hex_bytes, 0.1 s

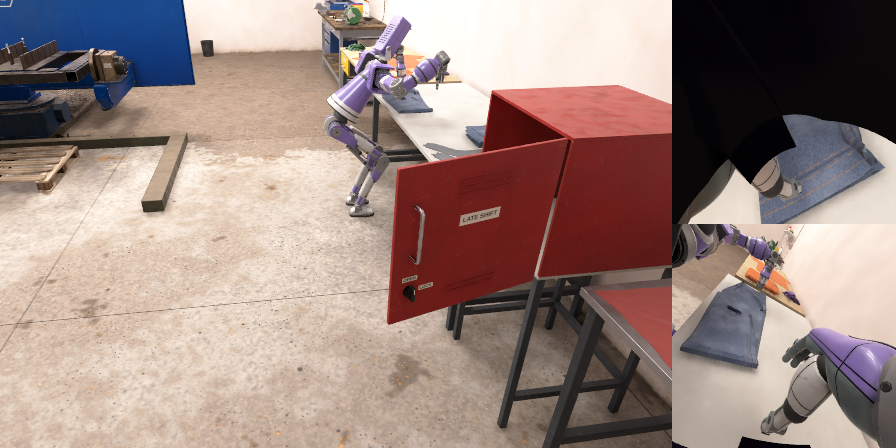R 618 706 2955, 4 99 17, 21 -17 96, 83, tips 15 -3 124, 21 95 125, 4 96 125, -13 96 122. L 491 866 3797, 0 100 0, -14 0 99, 53, tips 15 -13 124, 21 -81 126, 4 -81 125, -13 -81 122. Base. Camera 1742, 0 50 87, 100 0 0

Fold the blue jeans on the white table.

80080080080080080022780080080080080080080080080080080080080080087A8008008006B08048148008008008008007F48008007F4800800800800
